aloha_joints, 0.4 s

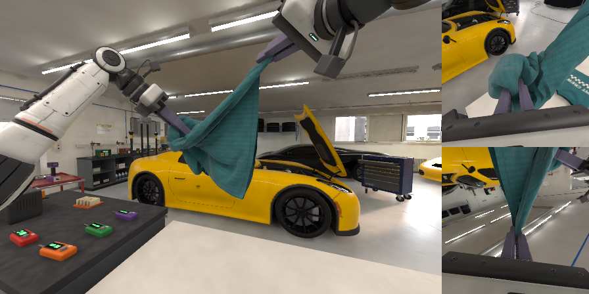R joints 166 7 -135 71 5 6 3, 553 86 786, 74 66 13, -66 66 37, 4. L joints 131 47 -72 57 101 -94 -8, 565 334 600, 68 -38 -63, -48 -88 0, 15. Torso joints 342. Base. Head 23 3. Camera 154 36 580, 92 39 -5, 39 -92 0
[2.282, 0.822, -1.265, 0.998, 1.765, -1.648, -0.139, 0.12, 2.898, 0.123, -2.357, 1.237, 0.080, 0.109, 0.045, 0.03, 0.342, 0.000, 0.000, 0.000, 0.400, 0.052]

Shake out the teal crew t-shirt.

[2.258, 0.844, -1.258, 1.017, 1.777, -1.653, -0.158, 0.06, 2.893, 0.105, -2.338, 1.133, -0.010, 0.160, -0.054, 0.01, 0.342, 0.000, 0.000, 0.000, 0.399, 0.053]
